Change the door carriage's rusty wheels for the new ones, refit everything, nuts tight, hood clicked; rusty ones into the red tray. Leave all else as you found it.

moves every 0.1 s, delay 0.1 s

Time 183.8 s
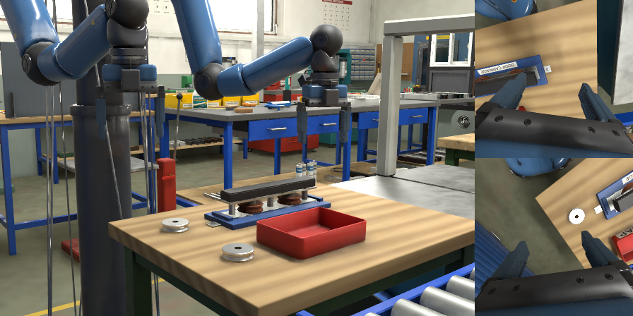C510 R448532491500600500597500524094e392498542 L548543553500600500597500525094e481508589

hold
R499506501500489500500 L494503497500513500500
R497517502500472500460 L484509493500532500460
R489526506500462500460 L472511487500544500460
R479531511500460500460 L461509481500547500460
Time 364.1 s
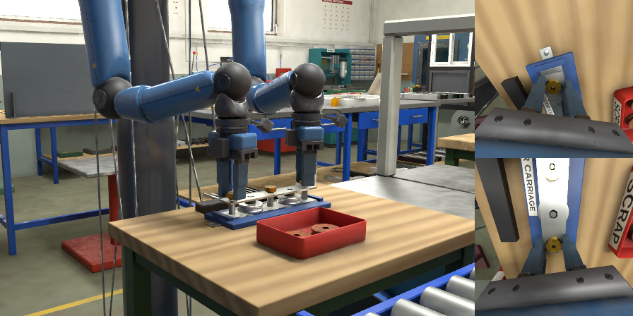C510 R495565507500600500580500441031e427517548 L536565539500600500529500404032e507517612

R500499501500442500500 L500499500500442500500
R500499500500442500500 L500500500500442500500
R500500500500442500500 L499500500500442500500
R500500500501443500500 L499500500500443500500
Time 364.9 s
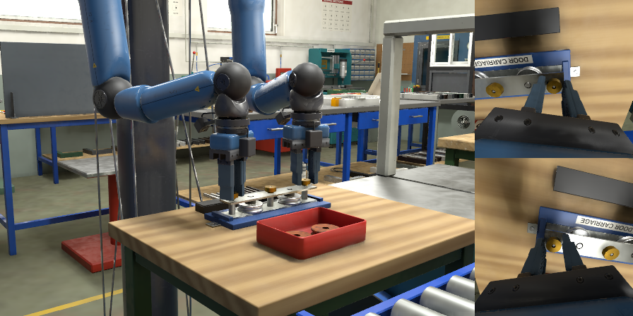C510 R495565507500600500542500591031e427517548 L536565539501600500588499548032e507517612

R500500500500442500500 L500499500500442500500
R500500500500443500500 L500500500500443500500
R500500500500442500500 L500500500500442500500
R500499500500442500500 L500499500500442500500
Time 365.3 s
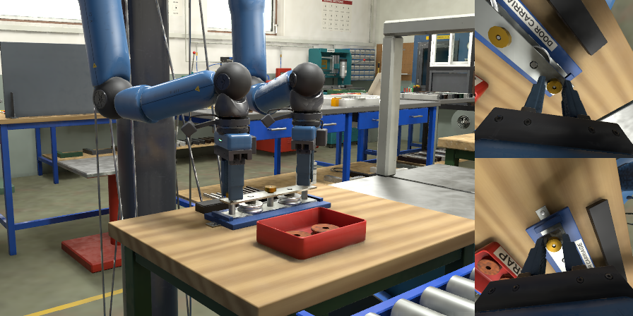C510 R495565507500600500456500590031e427517548 L536565539501600501519499598032e507517612

R500499500500443500500 L500499500499442500500
R500500500500442500500 L500500500499442500500
R500500500500442500500 L500500501500443500500
R500499500500442500500 L500500500500443500500
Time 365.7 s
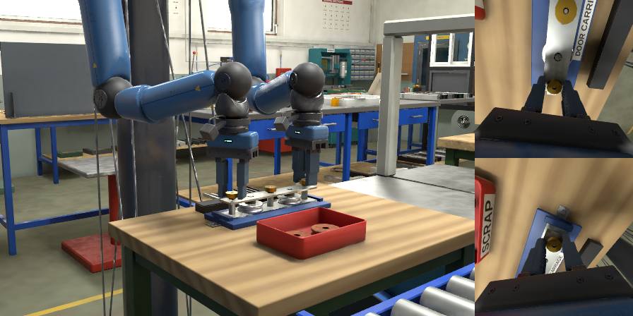C510 R495565507500600500403500522031e427517548 L536565539500600500435500576032e507517612

R500499500500442500500 L500500500500442500500
R500500500500446500482 L500499500500446500482
R499500500501464500500 L500499500500464500500
R499500501501484500500 L499500500500484500500
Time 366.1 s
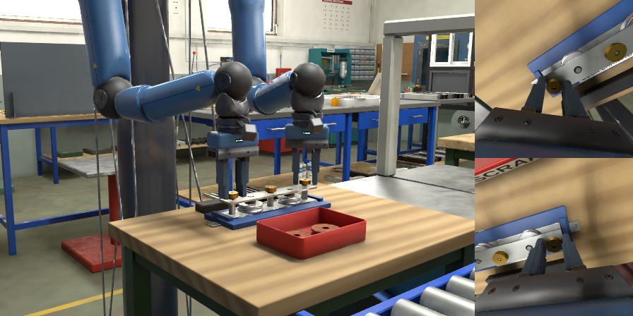C510 R495565507500600500420500440031e427517548 L536565539500600500400500500032e507517612

R500500500500495500500 L499500500500495500500
R500500500500503500500 L500500500500503500500
R500500500500525500500 L500500500500525500500
R500500500499547500500 L500500500500547500500
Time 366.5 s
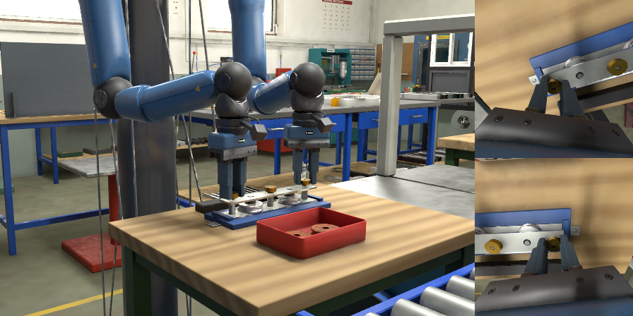C510 R495565507500600500428500431025e428517548 L536565539500600500401500488025e507517612

R500500500499556500500 L500500500500556500500
R500500500500558500500 L500500500500558500500
R500500500500559500500 L500500500500558500500
R500500500500559500500 L501500500500558500500
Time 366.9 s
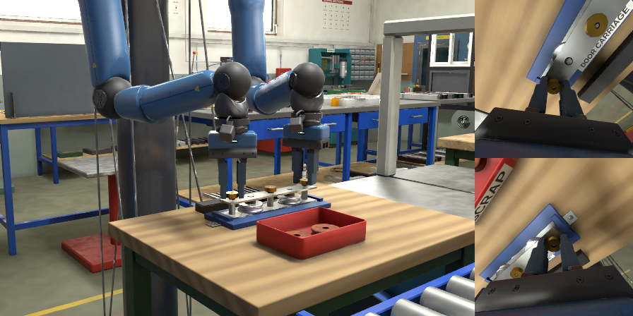C510 R495565507500600500400500503025e427517548 L536565539500600500422500562025e507517612

R500500500500558500500 L501500500500558500500
R500500500500558501500 L501500500500558500500
R500500500500558501500 L501500500500558500500
R500500500500558500500 L501500499500559500500
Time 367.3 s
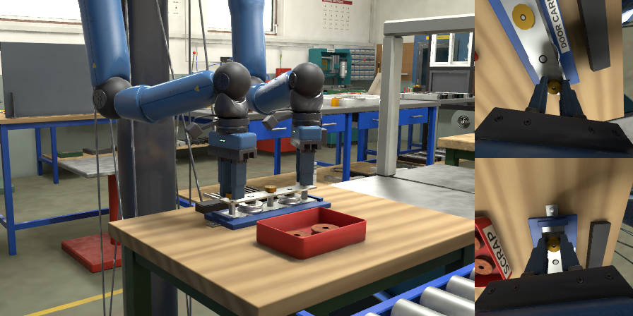C510 R495565507500600500440500580025e427517548 L536565539500600500500500600025e507517612

R500500500500558500500 L501500499500559500500
R500500500500559500500 L501500499500558500500
R500500500500559500500 L501500499500558500500
R500500500500558500500 L501500499500558500500
